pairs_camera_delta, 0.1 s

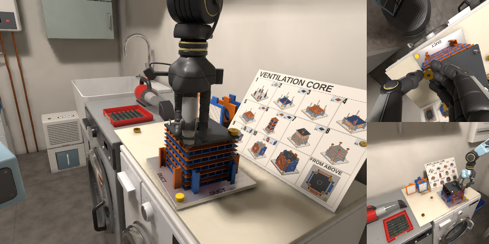R 15 27 559, -3 93 36, 10 -36 93, 22, tips 0 -22 176, 30 14 177, 0 23 179, -30 14 177. Base. Camera 402, 3 -93 -36

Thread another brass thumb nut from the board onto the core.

position x=-2 y=+2 z=-1 rotation rx=-0.8 ry=+23.1 rz=+8.9 grip=-15 thumb thumb_x=+0 thumb_y=+4 thumb_z=-1 index index_x=+0 index_y=+0 index_z=+0 middle middle_x=+0 middle_y=-11 middle_z=-3 ring ring_x=+0 ring_y=+0 ring_z=+0 | base forward=+0 left=+0 turn_left=+0.0
